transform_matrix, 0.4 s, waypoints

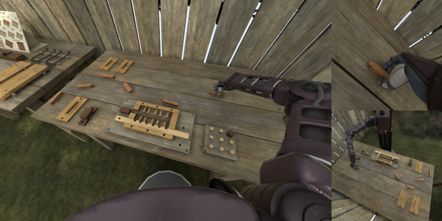R 605 -376 20, 0 -1 -100, 97 -26 0, 28, tips 13 20 104, 20 60 105, 5 60 105, -9 34 55, -18 33 50. Base. Camera 124 -8 539, 58 -4 -82, -7 -100 0
matrix: 0.256 0.967 -0.002 0.605 0.967 -0.256 -0.007 -0.376 -0.007 0.000 -1.000 0.020; gripper: 0.028; thumb: 0.013 0.020 0.104; index: 0.020 0.060 0.105; middle: 0.005 0.060 0.105; ring: -0.009 0.034 0.055; little: -0.018 0.033 0.050
base: 0.000 0.000 0.000

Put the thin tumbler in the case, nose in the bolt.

matrix: 0.256 0.967 0.000 0.605 0.967 -0.256 -0.007 -0.376 -0.007 0.002 -1.000 0.020; gripper: 0.019; thumb: 0.013 0.025 0.104; index: 0.020 0.055 0.105; middle: 0.005 0.055 0.105
